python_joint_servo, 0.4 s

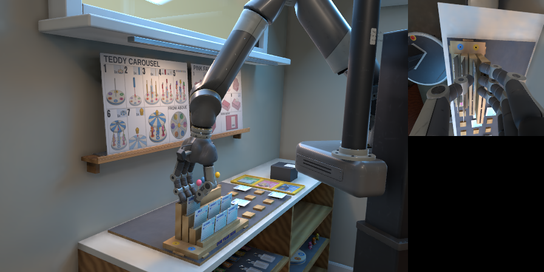R joints -54 29 13 122 -30 28 40, 275 424 161, 10 7 -99, 78 62 12, 9, tips 0 -17 176, 30 15 178, 0 15 178, -30 15 178. Torso joints 801. Base. Camera -671 697 478, 94 -30 -14, -30 -95 3
arm.servo_j([-0.942, 0.504, 0.221, 2.138, -0.528, 0.497, 0.690])
arm.gripper.move(0.009)
arm.move_thumb(0.000, -0.017, 0.176)
arm.move_index(0.030, 0.015, 0.178)
arm.move_middle(0.000, 0.015, 0.178)
arm.move_ring(-0.030, 0.015, 0.178)
torso.move(0.801)
base.move(0.000, 0.000, 0.000)

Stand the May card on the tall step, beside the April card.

arm.servo_j([-0.827, 0.454, 0.272, 2.080, -0.495, 0.615, 0.519])
arm.gripper.move(0.020)
arm.move_thumb(0.000, -0.025, 0.176)
arm.move_index(0.030, 0.023, 0.178)
arm.move_middle(0.000, 0.023, 0.178)
arm.move_ring(-0.030, 0.023, 0.178)
